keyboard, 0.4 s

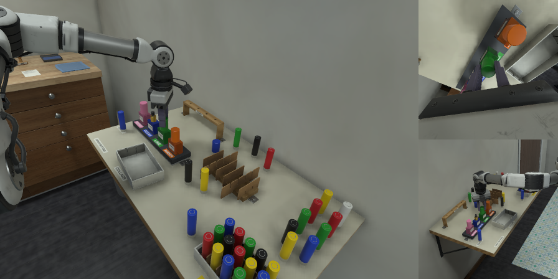R -129 416 710, 0 100 1, -8 1 -100, 27. Base. Camera 521, 4 56 83, 100 -7 0

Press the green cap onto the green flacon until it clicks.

> f4 x27
